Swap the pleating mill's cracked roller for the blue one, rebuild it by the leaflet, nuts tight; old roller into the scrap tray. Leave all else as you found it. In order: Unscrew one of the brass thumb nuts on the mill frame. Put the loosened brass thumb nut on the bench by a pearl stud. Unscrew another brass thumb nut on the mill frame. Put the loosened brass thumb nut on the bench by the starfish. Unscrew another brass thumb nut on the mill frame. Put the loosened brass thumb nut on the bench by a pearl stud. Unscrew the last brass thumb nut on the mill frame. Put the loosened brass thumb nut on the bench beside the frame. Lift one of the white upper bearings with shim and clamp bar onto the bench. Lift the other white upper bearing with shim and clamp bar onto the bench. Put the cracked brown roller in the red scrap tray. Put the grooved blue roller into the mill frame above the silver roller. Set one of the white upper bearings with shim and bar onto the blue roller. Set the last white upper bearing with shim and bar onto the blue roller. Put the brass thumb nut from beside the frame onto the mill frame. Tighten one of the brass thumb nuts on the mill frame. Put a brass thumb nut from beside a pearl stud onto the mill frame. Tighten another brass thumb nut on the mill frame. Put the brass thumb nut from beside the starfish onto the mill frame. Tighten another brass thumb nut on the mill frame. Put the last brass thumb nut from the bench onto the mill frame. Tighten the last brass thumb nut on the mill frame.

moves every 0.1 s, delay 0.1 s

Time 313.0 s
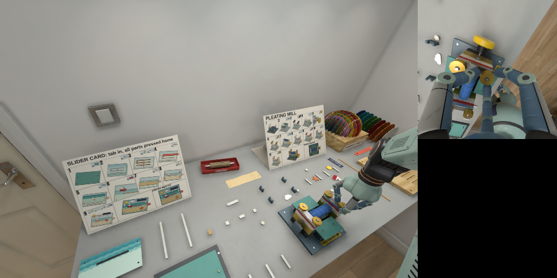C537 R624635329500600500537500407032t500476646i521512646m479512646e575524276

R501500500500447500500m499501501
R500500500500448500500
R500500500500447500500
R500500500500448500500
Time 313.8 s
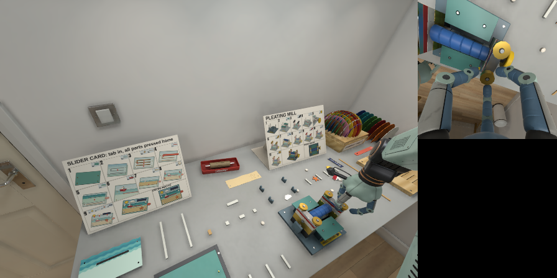C537 R624635329500600500593500537036t500474647i523513647m477513647e575524276

R500500500499447500500
R500500500499447500500
R500500500500446500500
R500500500500447500500
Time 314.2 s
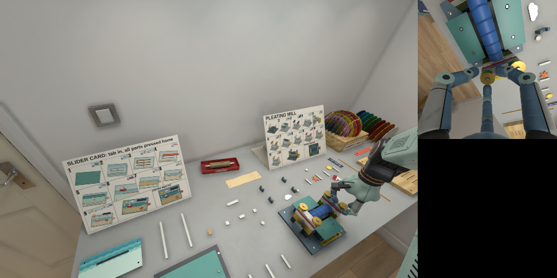C537 R624635329500600500529500596036t500474647i523513647m477513647e575524276

R500500500500448500500
R500500500500448500500
R500500500500447499500
R500500500500448499500
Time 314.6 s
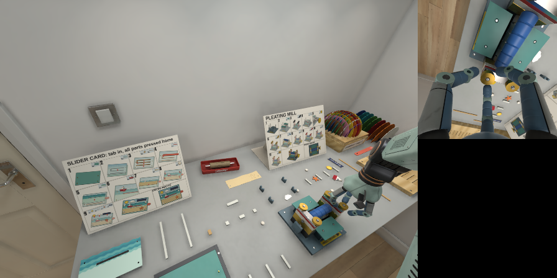C537 R624635329499600500461500592036t500474647i523513647m477513647e575524276

R500500500500448500500
R500500500500447500500
R500500500500448499500
R500500500500447499500
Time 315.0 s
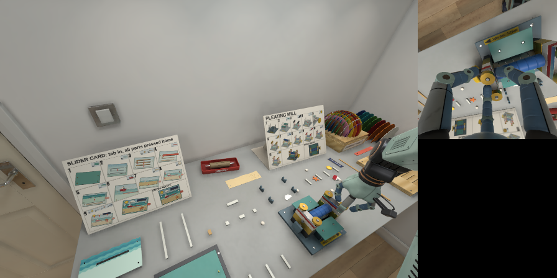C537 R624635329500600500407499538036t500474647i523513647m477513647e575524276

R500500500500447500500
R500500500500447500500
R500500500500451499500
R500500500500470499500
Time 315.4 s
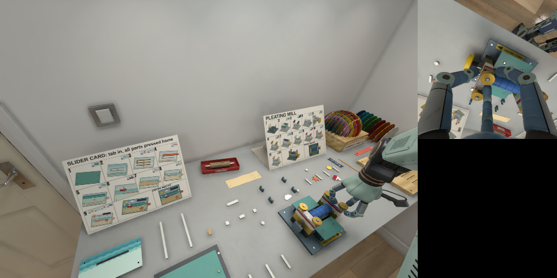C537 R624635329500600500411500454036t500474647i523513647m477513647e575524276

R500500500500489500500
hold
R500500500500500500500
Rt500506500i495497500m505497500
Rt500510500
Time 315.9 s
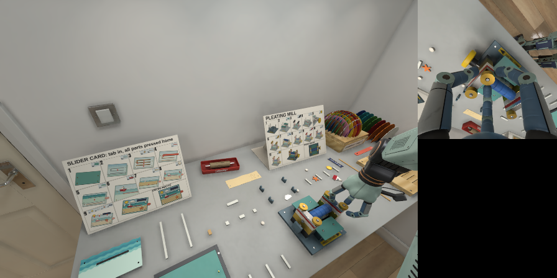C537 R624635329500600500417500445036t500474647i522513647m477513647e575524276

R500500500499501500500t500505500i495497500m505497500
Rt500505500i495497500m505497500
R500500500500502500500t500502499i498499499m502499499
R500500500500505500500t500507497i493496496m508496496
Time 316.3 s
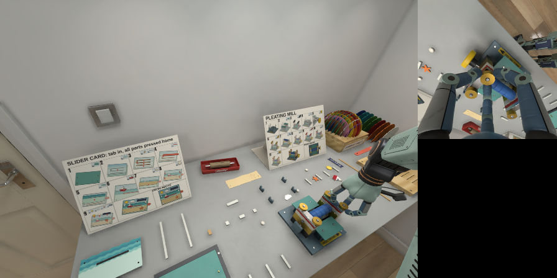C537 R624635329500600500416500446025t500480647i517510647m482511647e575524276

R500500500500509500500t500512494i487493492m513492492
R500500500500519500500t500514493i484491491m516490491
R500500499500530500500t500511495i487493493m512492493
R500499499500541500500m512492494
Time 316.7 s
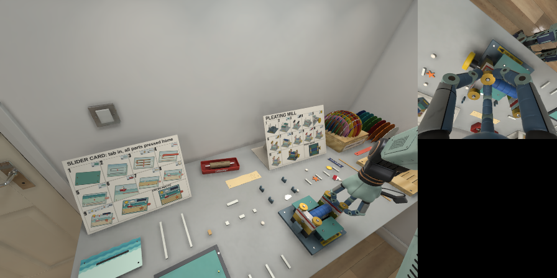C537 R624635329500600500406500465021t500482646i516509646m483510646e575524276

R499499500500549500500
R499499500501553500500t500512495i486492493m514492493
R500499500501554500500t500514493i484491491m516491491
R500499500500554501500t500515493i482490490m517490490
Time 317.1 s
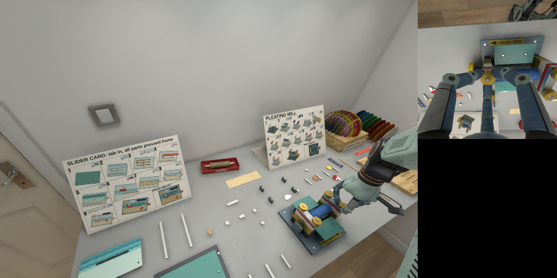C537 R624635329500600500404500528021t500482646i517509646m483510646e575524276

R500499500500554501500
R500499500500554500500
R499499500500554500500
R500499501500554500500
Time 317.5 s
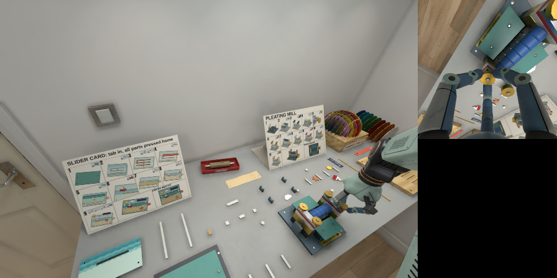C537 R624635329500600500454500589021t500482646i517509646m484510646e575524276

R500499501500554500500
R500499501501554500500
R500499501501555500500
R500499501500554500500
